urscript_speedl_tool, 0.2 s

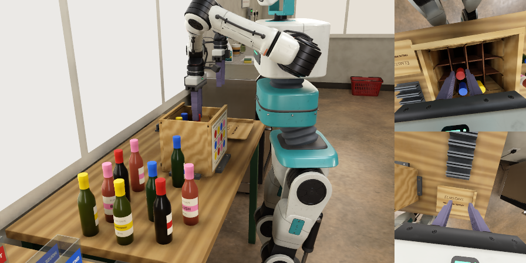R 103 373 1737, 0 100 0, 31 0 95, 50. L -11 427 1384, 0 100 0, -31 0 -95, 33. Base. Camera 614, -1 34 94, 100 3 0

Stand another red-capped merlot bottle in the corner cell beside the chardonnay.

speedl(in_tool([0.000, 0.000, 0.000, 0.00, 0.00, 0.00]), a=5) # right
rq_move(156) # right
speedl(in_tool([-0.001, 0.000, -0.010, 0.00, 0.00, 0.00]), a=5) # left
rq_move(173) # left
set_base([0.000, 0.000, 0.00])
